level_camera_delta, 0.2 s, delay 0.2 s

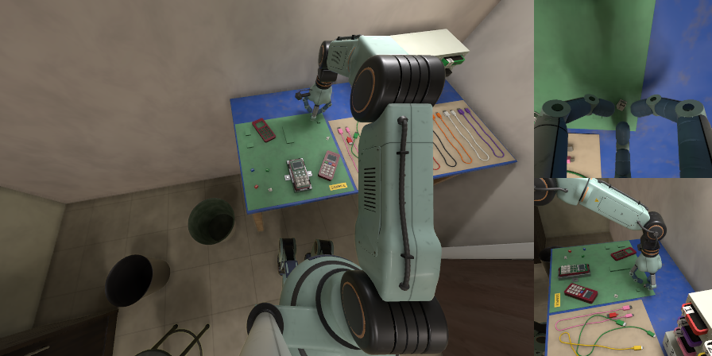R 205 602 577, 0 100 0, 27 0 96, 23, tips 0 -20 133, 17 9 132, -17 10 132. Base. Camera 619, 0 91 41, 100 0 0

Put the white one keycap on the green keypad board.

R500512500500500500488t500507500i494497500m506497500 B500500500
